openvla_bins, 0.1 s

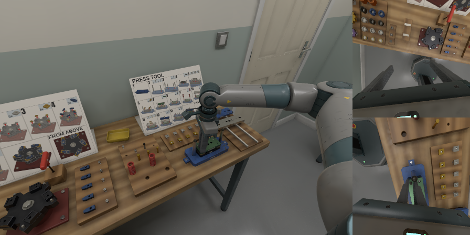R 112 131 707, -1 80 61, -16 -60 78, 15. L -502 194 229, 0 80 60, 68 -44 59, 128. Base. Camera 1420, 0 -79 -61

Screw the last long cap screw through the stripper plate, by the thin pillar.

128 128 128 128 128 128 47 128 128 128 128 128 128 255 128 128 128
